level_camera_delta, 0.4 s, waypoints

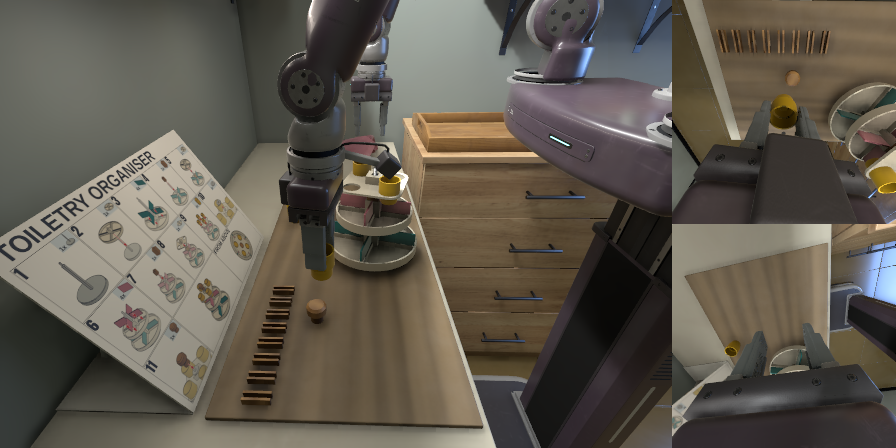R 80 239 836, 0 100 0, 100 0 -4, 51. L -28 282 385, -1 100 0, 21 0 98, 37. Base. Camera 449, -1 52 85, 100 2 0

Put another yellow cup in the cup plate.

R500500500 L539438646501489499490 B500500500
